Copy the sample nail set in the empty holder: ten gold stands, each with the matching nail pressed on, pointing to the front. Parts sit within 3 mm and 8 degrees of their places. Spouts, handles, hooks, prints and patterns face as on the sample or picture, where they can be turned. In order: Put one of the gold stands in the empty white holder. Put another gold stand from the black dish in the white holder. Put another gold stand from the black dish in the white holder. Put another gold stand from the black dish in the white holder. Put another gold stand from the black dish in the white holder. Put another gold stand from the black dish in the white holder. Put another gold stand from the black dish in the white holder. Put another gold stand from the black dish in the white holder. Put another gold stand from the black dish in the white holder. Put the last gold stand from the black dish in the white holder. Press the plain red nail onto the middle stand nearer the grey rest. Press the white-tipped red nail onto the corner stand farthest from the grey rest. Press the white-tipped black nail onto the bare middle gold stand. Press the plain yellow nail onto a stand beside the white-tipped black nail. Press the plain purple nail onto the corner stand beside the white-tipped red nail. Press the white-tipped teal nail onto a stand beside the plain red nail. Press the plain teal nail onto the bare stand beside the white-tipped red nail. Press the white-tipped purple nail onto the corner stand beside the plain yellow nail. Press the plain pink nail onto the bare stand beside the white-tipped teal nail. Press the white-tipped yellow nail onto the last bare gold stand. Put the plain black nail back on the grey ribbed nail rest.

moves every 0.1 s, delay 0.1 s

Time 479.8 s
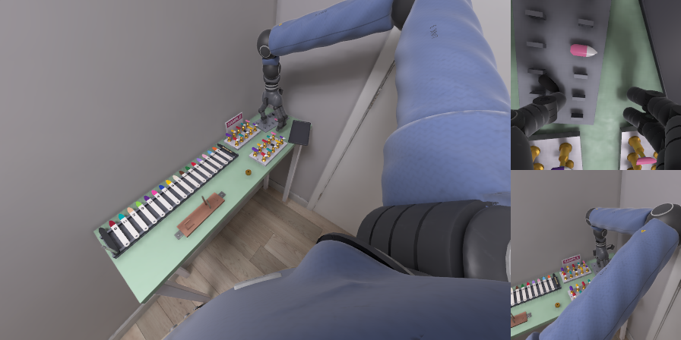C550 R528631446507599493572490432080t500448677i515551678m485550678e602506387

R503498502
R503498502
R503498502
R503498501
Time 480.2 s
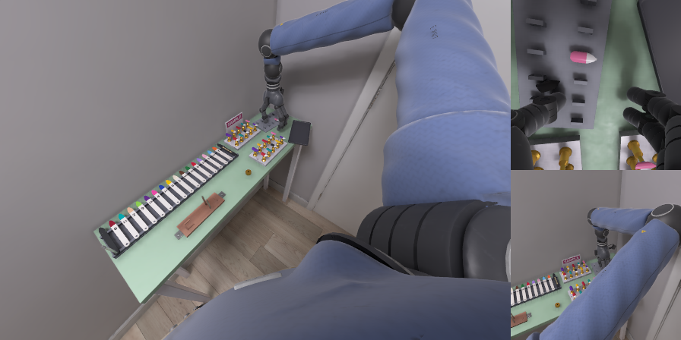C550 R530631448507599493572490432080t500448677i515551678m485550678e602507387

R502498500
hold
R499498499
R498496499500502500500
